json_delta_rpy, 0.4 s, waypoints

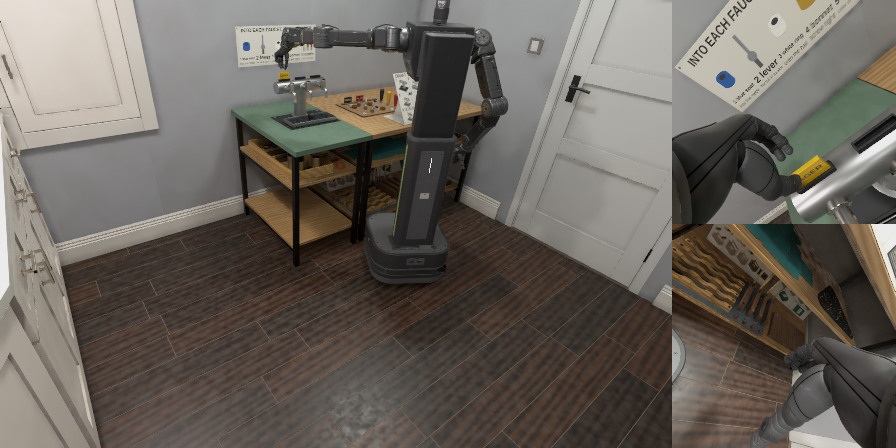R 163 -300 603, -7 -18 -98, 99 13 -10, 81, tips 13 -10 103, 18 89 104, 3 90 105, -11 90 102, -24 88 86. L 458 706 1053, 1 0 -100, -84 -54 0, 24, tips 12 -21 104, 20 -58 105, 6 -58 105, -9 -34 55, -18 -33 49. Base. Camera -1842 666 1515, 83 -11 -55, -10 -99 5

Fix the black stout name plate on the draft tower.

{"right": {"position": {"x": 0.1, "y": 0.0, "z": 0.0}, "thumb": {"thumb_x": -0.1, "thumb_y": 0.1, "thumb_z": 0.0}, "index": {"index_x": 0.1, "index_y": -0.1, "index_z": 0.0}, "middle": {"middle_x": -0.1, "middle_y": -0.1, "middle_z": 0.0}, "ring": {"ring_x": -0.1, "ring_y": -0.1, "ring_z": 0.0}, "little": {"little_x": 0.0, "little_y": -0.1, "little_z": 0.0}}, "left": {"position": {"x": 0.2, "y": 0.4, "z": 32.9}, "rotation": {"roll": 0.2, "pitch": 0.4, "yaw": 12.4}, "thumb": {"thumb_x": 0.1, "thumb_y": 0.1, "thumb_z": 0.0}, "index": {"index_x": 0.0, "index_y": -0.1, "index_z": 0.0}, "middle": {"middle_x": 0.0, "middle_y": -0.1, "middle_z": 0.0}, "ring": {"ring_x": 0.0, "ring_y": 0.0, "ring_z": 0.1}, "little": {"little_x": 0.4, "little_y": 0.0, "little_z": -0.7}}}
